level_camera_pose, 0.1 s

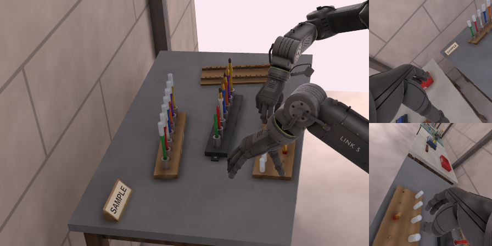R 166 1008 1480, -2 100 0, -60 -2 -80, 22, tips 12 22 105, 20 57 105, 5 57 105, -9 34 55, -18 33 50. L 80 812 1006, 0 100 0, 97 0 -22, 81, tips 13 10 103, 18 -89 104, 3 -90 105, -11 -90 102, -24 -88 86. Base. Camera 1929, -5 56 83, 100 9 0
R541752620498600500440498420022t500500500i500500500m500500500r500500500l500500500 L520703502500600500597500478081t500500500i500500500m500500500r500500500l500500500 B500500500

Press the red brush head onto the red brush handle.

R548760614500600500437500422022i500501500r500501499 L520703501500600500597500478081
